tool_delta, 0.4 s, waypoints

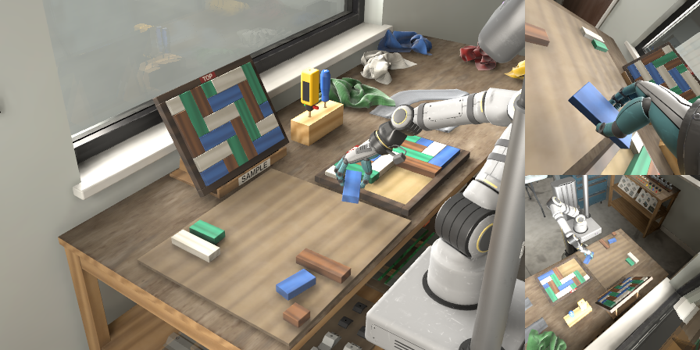R 199 868 1374, -9 100 2, -98 -9 17, 36, tips 13 15 105, 17 64 105, 3 64 105. Base. Camera 959, -2 52 85, 100 3 0

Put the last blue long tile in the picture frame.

R353407494484490552485t501513498i501491499m500495499 B500500500
